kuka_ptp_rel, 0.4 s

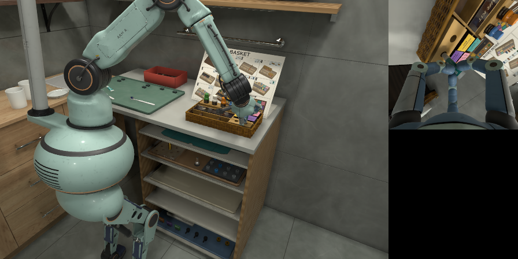R joints 68 38 105 81 50 -136, 336 -456 919, 71 2 -70, 70 6 71, 11, tips 0 -6 130, 15 7 132, -16 7 132. Torso joints 264. Base. Camera -614 -712 1390, 77 40 -50, 47 -88 2

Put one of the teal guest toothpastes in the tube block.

PTP_REL {A1 -0.12, A2 0.83, A3 -0.08, A4 0.71, A5 -0.19, A6 -0.95}
GRIP(0.0)
